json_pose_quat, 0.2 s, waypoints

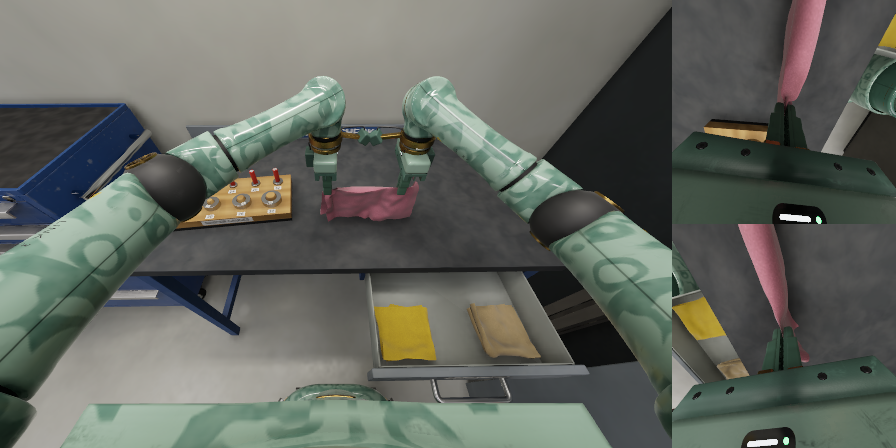R 574 -167 948, 0 0 -100, 100 1 0, 2. L 575 21 948, 0 0 -100, -100 1 0, 3. Base. Head 0 52. Camera 151 0 1343, 62 0 -79, 0 -100 0
{"right": {"position": [0.574, -0.167, 0.948], "rotation": [0.003, 0.705, 0.710, 0.001], "gripper": 0.002}, "left": {"position": [0.575, 0.021, 0.948], "rotation": [0.000, 0.703, -0.712, 0.000], "gripper": 0.003}, "base": [0.000, 0.000, 0.000], "head": [-0.001, 0.906]}

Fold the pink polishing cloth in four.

{"right": {"position": [0.553, -0.167, 0.939], "rotation": [0.002, 0.705, 0.709, 0.001], "gripper": 0.000}, "left": {"position": [0.554, 0.022, 0.938], "rotation": [0.002, 0.703, -0.712, -0.002], "gripper": 0.002}}
